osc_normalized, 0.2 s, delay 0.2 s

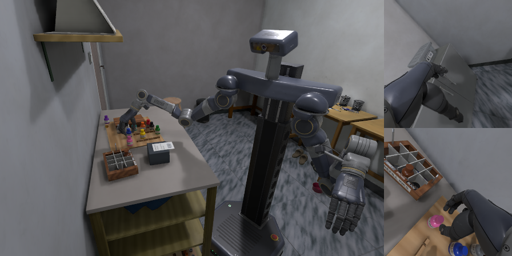R 464 -621 98, 0 0 -100, 100 -9 0, 32, tips 15 23 124, 23 70 126, 6 71 125, -10 40 66, -22 39 60. L 341 419 172, 20 4 -98, -96 -17 -20, 96, tips 15 12 123, 21 -106 124, 4 -106 125, -13 -107 122, -28 -104 102. Base. Camera 975 439 680, -63 -64 -44, -72 69 3

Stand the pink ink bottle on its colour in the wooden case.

[0.000, 0.002, -0.012, 0.000, 0.000, 0.000, 0.32, 0.000, 0.000, 0.000, 0.000, 0.000, 0.000, 0.000, 0.000, 0.000, 0.000, 0.000, 0.000, 0.000, 0.000, 0.000, 0.000, 0.000, 0.000, 0.000, 0.000, 0.000, -1.00, 0.000, 0.000, 0.000, 0.000, 0.000, 0.000, 0.000, 0.000, 0.000, 0.000, 0.000, 0.000, 0.000, 0.000, 0.000, 0.000, 0.000, 0.000]
